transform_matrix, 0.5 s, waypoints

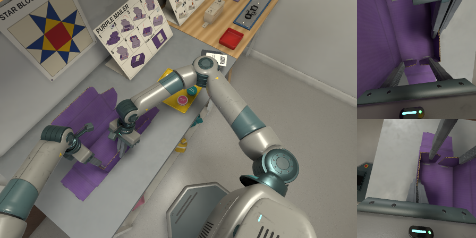R 578 23 41, -1 48 -88, 100 3 0, 3. L 655 113 83, 2 0 -100, -100 -3 -2, 84. Base. Camera 249 42 911, 24 -33 -91, -79 -62 1
right matrix: -0.032 0.999 -0.015 0.578 0.877 0.035 0.480 0.023 0.480 0.002 -0.877 0.041; gripper: 0.003
left matrix: 0.027 -0.999 0.017 0.655 -1.000 -0.027 0.003 0.113 -0.002 -0.017 -1.000 0.083; gripper: 0.084
base: 0.000 0.000 0.000

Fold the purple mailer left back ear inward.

right matrix: -0.016 1.000 -0.007 0.582 0.881 0.018 0.472 0.019 0.472 0.002 -0.881 0.049; gripper: 0.036
left matrix: 0.026 -1.000 -0.001 0.654 -1.000 -0.026 0.000 0.112 0.000 0.001 -1.000 0.070
